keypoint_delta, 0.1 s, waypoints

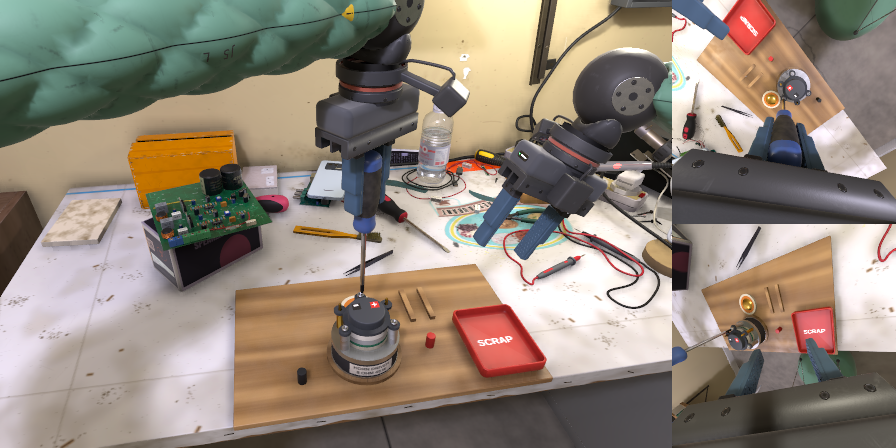R 217 338 465, -42 91 -7, 89 42 16, 60. L 35 264 449, 0 100 0, -71 0 -71, 29. Camera 1261, 0 56 83, 100 -1 0

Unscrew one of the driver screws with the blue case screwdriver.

R500499500496499499505503500 L499502502516500528485500471
